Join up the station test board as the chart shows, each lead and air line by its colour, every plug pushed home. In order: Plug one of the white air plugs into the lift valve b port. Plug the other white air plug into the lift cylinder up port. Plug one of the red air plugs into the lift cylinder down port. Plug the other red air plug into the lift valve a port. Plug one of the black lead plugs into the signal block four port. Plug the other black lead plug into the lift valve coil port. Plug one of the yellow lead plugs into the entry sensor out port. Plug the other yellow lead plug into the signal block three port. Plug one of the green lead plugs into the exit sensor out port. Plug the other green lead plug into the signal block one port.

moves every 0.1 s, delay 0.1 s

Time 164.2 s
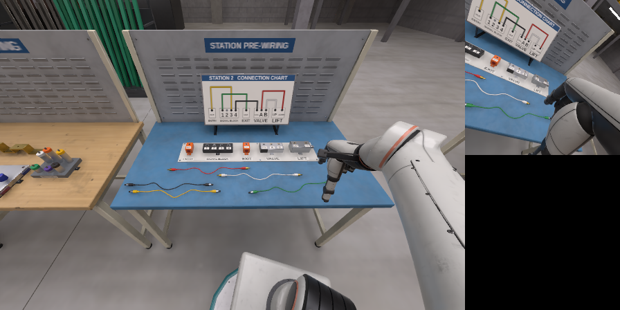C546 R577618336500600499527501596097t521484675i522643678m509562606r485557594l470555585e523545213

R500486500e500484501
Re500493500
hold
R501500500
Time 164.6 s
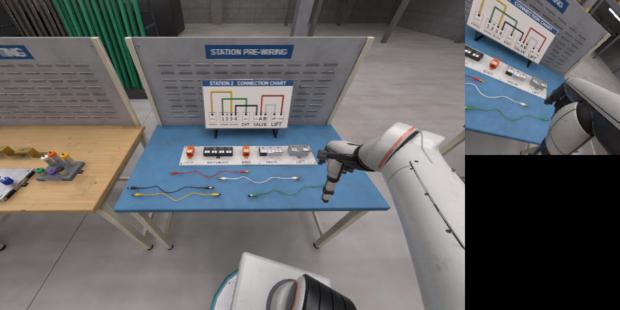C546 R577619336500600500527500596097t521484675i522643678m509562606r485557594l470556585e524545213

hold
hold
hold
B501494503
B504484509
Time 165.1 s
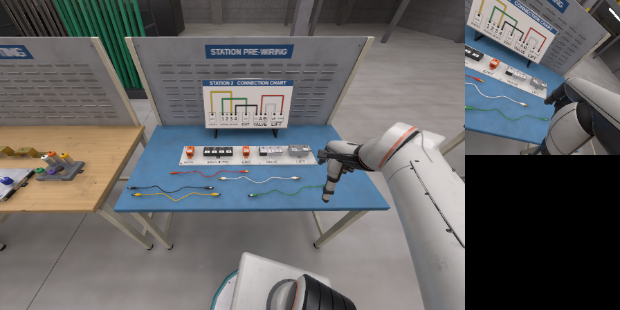C546 R577619336500600500527500596097t521484675i522643678m509562606r485557594l470556585e524544213

B508472516
B511462521
R502500500 B513453526
B514446530
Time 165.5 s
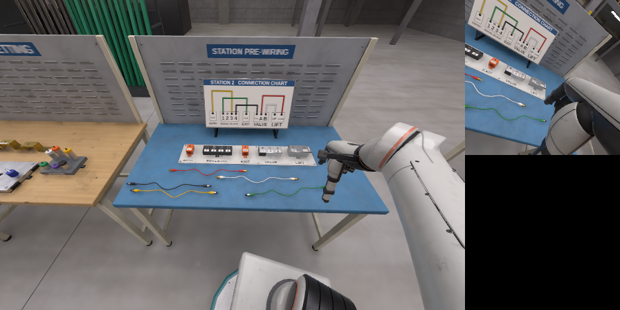C546 R578619336501600500527500596097t521484675i522643678m509562606r485557594l470556585e524544213

B516440533
B517439534
B518438535
B518439534
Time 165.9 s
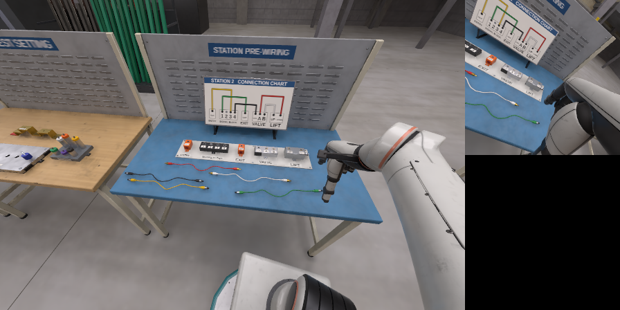C546 R577619336500600500527500596097t521484675i522643678m509562606r485557594l470556585e524545214

B516443532
B514448530
B512455526
B510465520
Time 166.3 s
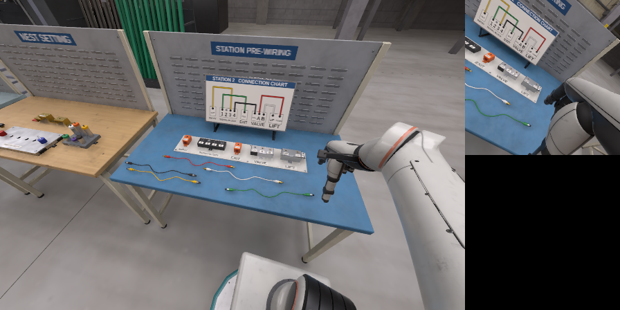C546 R577619336500600499527501596097t521484675i522643678m509562606r485557594l470556585e523545213

B507476514
B503487507
hold
hold
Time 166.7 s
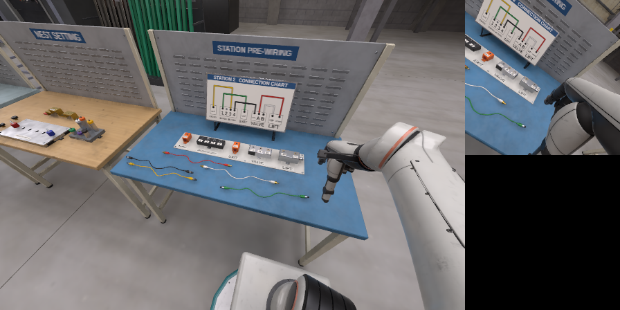C546 R577619336500600499527501596097t521484675i522643678m509562606r485557594l470556585e523545213

hold
hold
hold
R498501504501497497500t500505501i500496500
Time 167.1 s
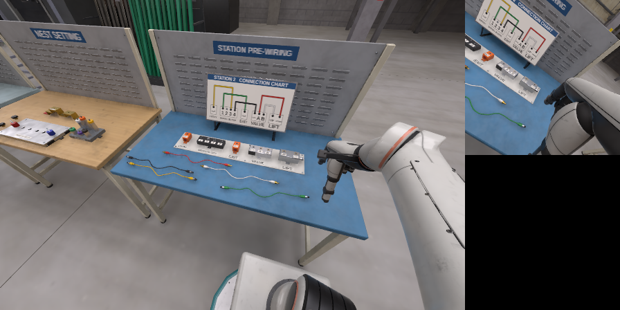C546 R577619336500600500527500596097t521484675i522643678m509562606r485557594l470556585e524545213

R496502509501495492500t500511501i500491500
R493505516502491487500t500514501i500492499
R491508522504488483500t500513500i500494498
R490510529507484480500t500512500i500493499
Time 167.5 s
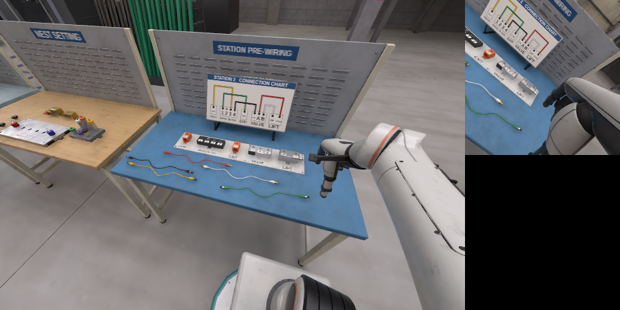C546 R576620340511599501519497598080t522496677i522633679m509562606r485557594l470556585e527544212

R487510535510481477500t500512500i500488500
R483510541512478478500t500512500i500487500
R480510542513477481500t500511500i500487498
R483510536511479485500t500509498i500487489
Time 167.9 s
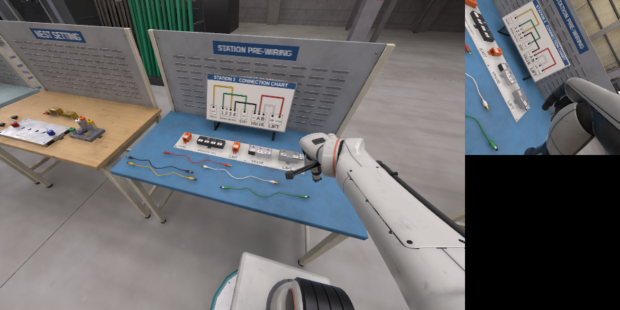C546 R573623356539590519489484598058t522512677i522620678m509562606r485557594l470556585e536542213

R487509529509483490500t500509493i501488482
R489507522507487495500t500510485i502489483
R489508519505488497500i502490491
R489507520504487497500t500503491i501490497
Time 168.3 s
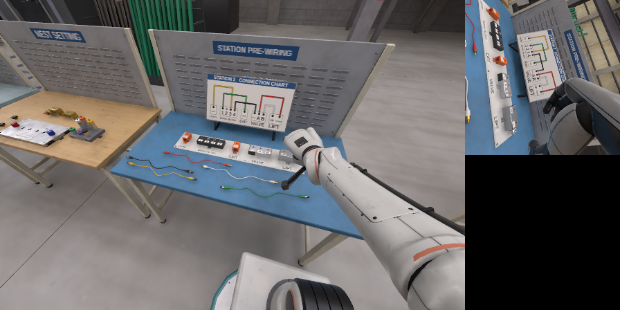C546 R567626370547579540462477589035t522526668i523602660m509562606r485557594l470556585e539539222

R490508526504483498500t502507491i501494499
R490510532504479499500t502512494
R490512534503477499500i500499500
R490512536501474500500t499498502i500496499m500500499l500500499
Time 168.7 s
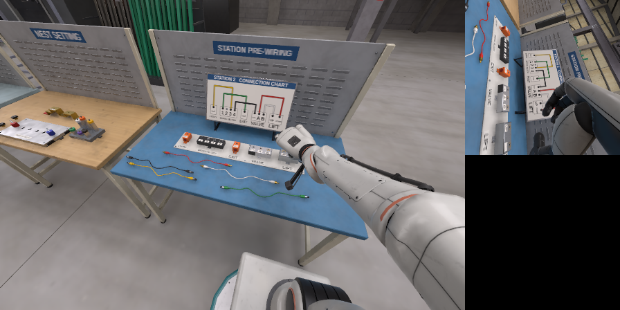C546 R562629382538574555440475576021t523535655i525593656m509562606r485557594l470556585e541535237

R491514535499471501500t501500500i500499500m500501500l500499500
R493520527496469502500t501502498i501497499m500500499l500500499
R495525516493468502500t501502498i500501500m500500501l501500500
R497531503490466501500t500503499
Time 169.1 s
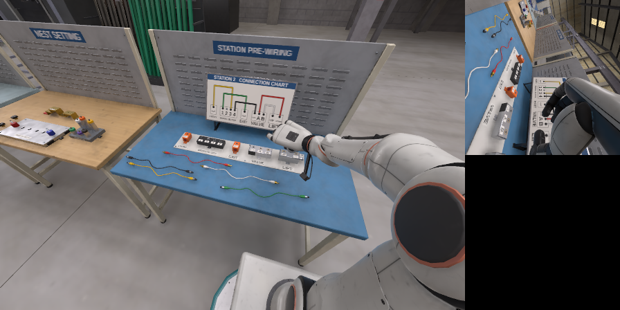C546 R555636397513576564414476545016t524539655i525591656m509562605r485557593l469555585e549536263

R498537493486464499500t500502500
R499538488484465496500
R498537487483465493500
R496534488483466490500
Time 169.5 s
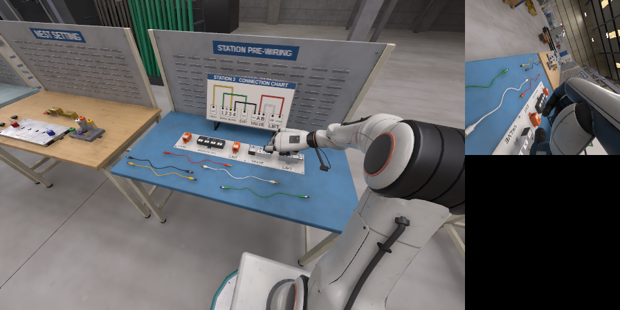C547 R552651395485587548401483500014t524541654i525592656m509562606r485557593l470556585e560545288

R495532489483466487500
R494531490482465484500
R493531491482465481500
R492532493483466479500
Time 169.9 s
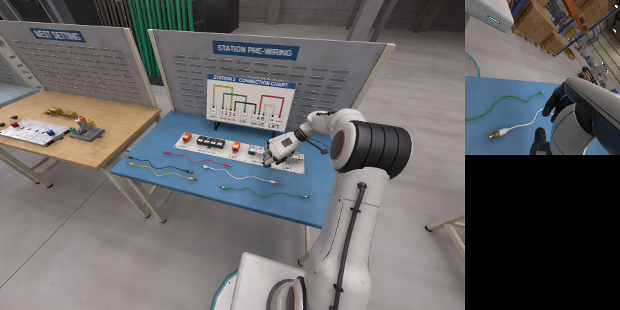C547 R549666388485598515412494453014t524541654i525592656m509562606r485557593l470556585e560560309

R492532495484466477500
R493532498485468475500
R493532499485468473500
R495526500489474477500
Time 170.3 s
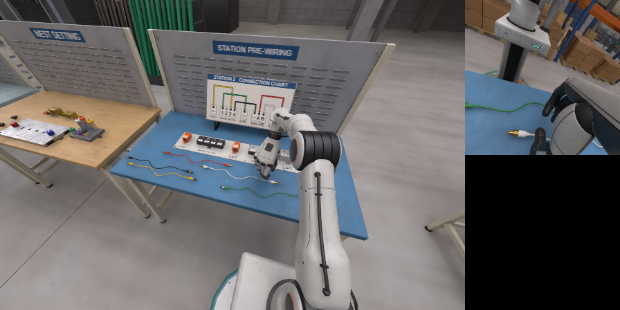C547 R548680385517598490446501416014t524541654i525592656m509562606r486557594l470556585e547579326

R496519500493482483500
R499510499496490490500
hold
hold
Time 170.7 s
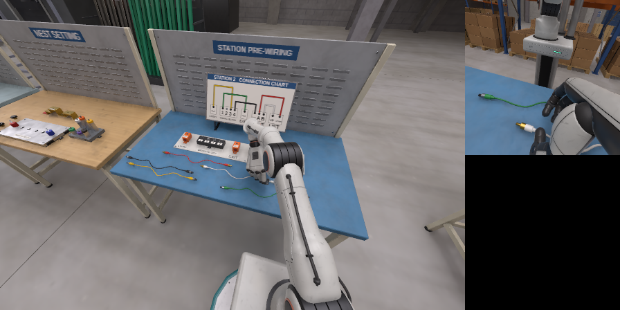C547 R548689385544589486472499404014t524541654i525592656m509562606r485557594l470556585e535593332

R500499499
hold
hold
R500499498
hold
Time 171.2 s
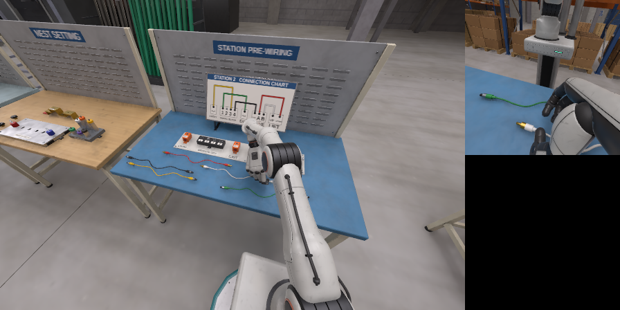C547 R548689385545588487472500404014t524541654i525592656m509562606r485557593l470556585e534594332

hold
R507503497
R513508496
R519514495501500501500
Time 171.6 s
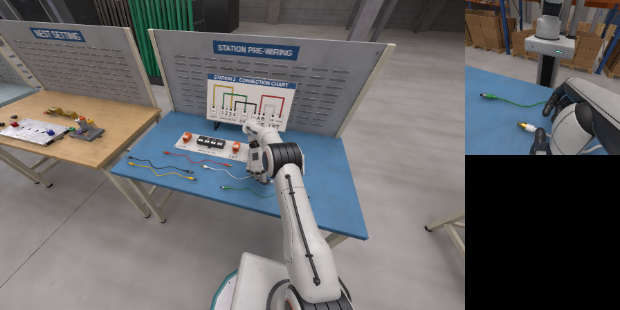C547 R550690384545588487472500404014t524541654i525592656m509562606r485557593l470556585e535593332

R519518494
R513517496
R504513498
R501507499
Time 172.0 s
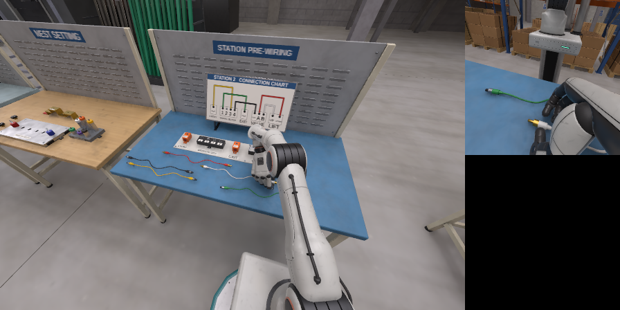C547 R556697383544589487472500404014t524541654i525592656m509562606r485557593l470556585e538594333

hold
hold
Rt500504501i500496501
hold
